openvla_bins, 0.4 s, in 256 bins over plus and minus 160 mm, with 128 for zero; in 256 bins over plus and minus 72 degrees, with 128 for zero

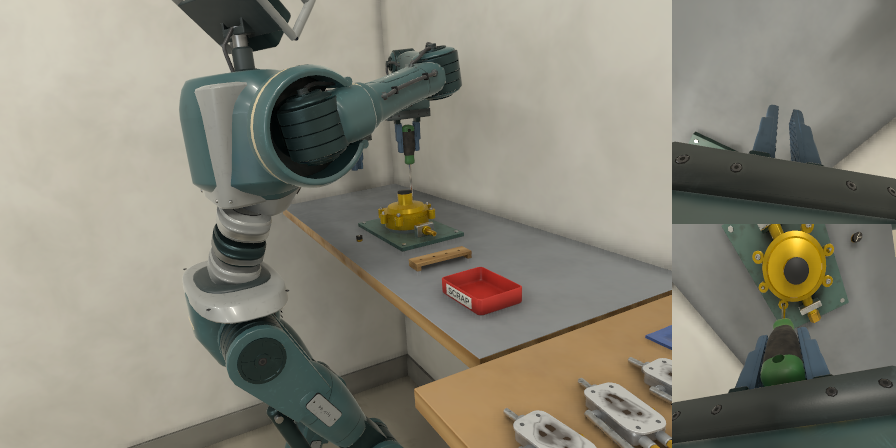R 188 -200 1191, 11 95 29, -99 13 -8, 31. L 67 -184 1454, 12 95 29, 72 -28 63, 15. Base. Camera 380, -11 -95 -29

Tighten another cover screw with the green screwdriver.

128 128 128 138 212 152 0 128 128 128 128 128 128 34 128 128 128
